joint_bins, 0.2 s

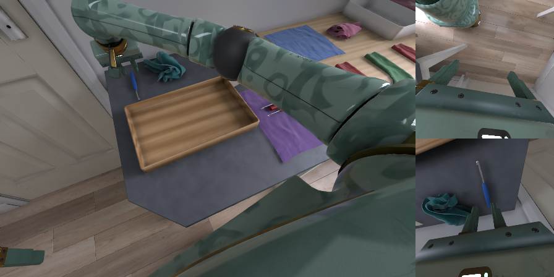R joints 93 5 -69 57 80 -104 88, 721 -62 76, 41 -8 -91, 16 99 -1, 28. L joints 83 80 -71 144 127 -114 92, 335 300 64, -7 0 -100, 17 99 -1, 110. Torso joints 191. Base. Head -31 59. Camera 193 -35 426, 43 -27 -86, -52 -85 0

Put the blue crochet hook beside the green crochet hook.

126 124 127 119 123 136 121 67 128 128 128 128 128 128 128 255 128 128 128 128 128 128
